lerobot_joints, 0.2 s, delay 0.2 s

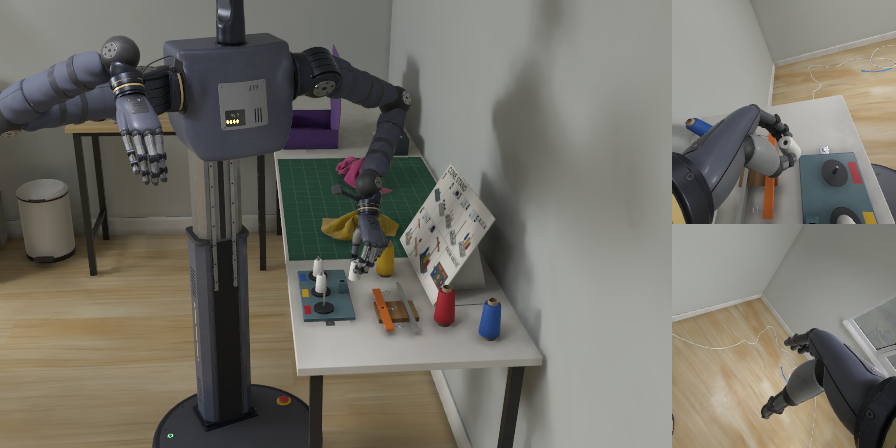R joints 88 78 -56 126 -98 91 -134, 439 -321 1359, 0 0 -100, 100 0 0, 96, tips 15 -12 123, 21 106 124, 4 106 125, -13 107 122, -28 104 102. L joints -37 64 -21 126 3 -27 72, 280 241 935, -4 -33 -94, -100 6 2, 20, tips 16 -29 124, 24 -64 125, 7 -64 125, -10 -43 56, -22 -42 51. Torso joints 903. Base. Camera 1841 -687 1903, -79 44 -42, 47 88 2
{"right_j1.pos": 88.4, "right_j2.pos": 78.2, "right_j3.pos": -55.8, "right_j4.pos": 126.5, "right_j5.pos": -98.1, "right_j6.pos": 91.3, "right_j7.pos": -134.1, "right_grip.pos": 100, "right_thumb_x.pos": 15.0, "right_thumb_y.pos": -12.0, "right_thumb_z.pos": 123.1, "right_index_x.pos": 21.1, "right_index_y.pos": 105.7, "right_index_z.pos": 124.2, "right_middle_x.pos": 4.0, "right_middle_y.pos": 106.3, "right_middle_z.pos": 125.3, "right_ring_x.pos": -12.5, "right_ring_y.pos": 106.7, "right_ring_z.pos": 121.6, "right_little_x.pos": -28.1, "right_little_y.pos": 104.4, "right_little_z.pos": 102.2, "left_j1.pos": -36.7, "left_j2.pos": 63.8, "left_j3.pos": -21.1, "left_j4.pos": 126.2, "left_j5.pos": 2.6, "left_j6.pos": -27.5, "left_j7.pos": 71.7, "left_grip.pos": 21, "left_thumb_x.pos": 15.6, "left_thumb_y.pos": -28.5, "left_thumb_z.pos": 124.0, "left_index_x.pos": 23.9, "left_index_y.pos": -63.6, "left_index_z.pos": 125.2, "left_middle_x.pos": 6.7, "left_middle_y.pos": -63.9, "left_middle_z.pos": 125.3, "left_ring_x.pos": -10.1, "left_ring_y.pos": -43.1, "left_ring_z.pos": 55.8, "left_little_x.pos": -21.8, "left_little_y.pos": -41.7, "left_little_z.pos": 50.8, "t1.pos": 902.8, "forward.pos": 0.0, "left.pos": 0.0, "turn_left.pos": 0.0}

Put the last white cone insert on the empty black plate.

{"right_j1.pos": 88.4, "right_j2.pos": 78.2, "right_j3.pos": -55.8, "right_j4.pos": 126.5, "right_j5.pos": -98.1, "right_j6.pos": 91.3, "right_j7.pos": -134.0, "right_grip.pos": 100, "right_thumb_x.pos": 14.9, "right_thumb_y.pos": -12.0, "right_thumb_z.pos": 123.1, "right_index_x.pos": 21.1, "right_index_y.pos": 105.6, "right_index_z.pos": 124.2, "right_middle_x.pos": 3.9, "right_middle_y.pos": 106.3, "right_middle_z.pos": 125.3, "right_ring_x.pos": -12.6, "right_ring_y.pos": 106.7, "right_ring_z.pos": 121.6, "right_little_x.pos": -28.2, "right_little_y.pos": 104.3, "right_little_z.pos": 102.2, "left_j1.pos": -19.9, "left_j2.pos": 67.4, "left_j3.pos": -44.3, "left_j4.pos": 125.5, "left_j5.pos": 10.3, "left_j6.pos": -21.0, "left_j7.pos": 52.0, "left_grip.pos": 5, "left_thumb_x.pos": 17.9, "left_thumb_y.pos": -52.7, "left_thumb_z.pos": 115.5, "left_index_x.pos": 21.8, "left_index_y.pos": -50.9, "left_index_z.pos": 121.1, "left_middle_x.pos": 6.0, "left_middle_y.pos": -51.2, "left_middle_z.pos": 120.1, "left_ring_x.pos": -10.2, "left_ring_y.pos": -43.3, "left_ring_z.pos": 55.6, "left_little_x.pos": -21.4, "left_little_y.pos": -41.7, "left_little_z.pos": 50.8, "t1.pos": 902.8, "forward.pos": -0.1, "left.pos": 0.0, "turn_left.pos": 0.0}
